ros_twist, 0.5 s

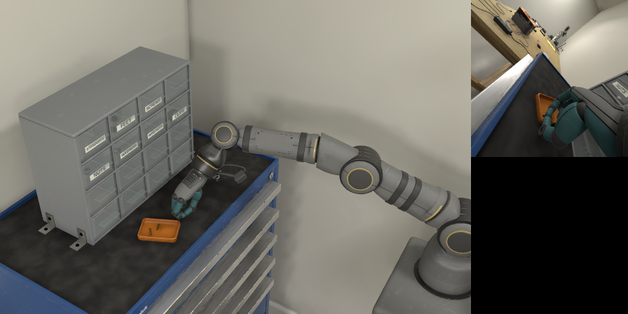R 628 284 29, 14 11 -98, 25 96 15, 0, tips 15 31 90, 17 43 92, 6 37 54. Camera 0 1092 922, 42 -70 -58, -85 -52 1

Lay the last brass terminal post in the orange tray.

twist: {linear: {x: 0.041, y: 0.071, z: -0.009}, angular: {x: 0.08, y: -0.04, z: -0.57}}
gripper: {position: 0.000}
thumb: {thumb_x: 0.000, thumb_y: 0.000, thumb_z: 0.000}
index: {index_x: 0.000, index_y: 0.000, index_z: 0.000}
middle: {middle_x: 0.000, middle_y: 0.000, middle_z: 0.000}
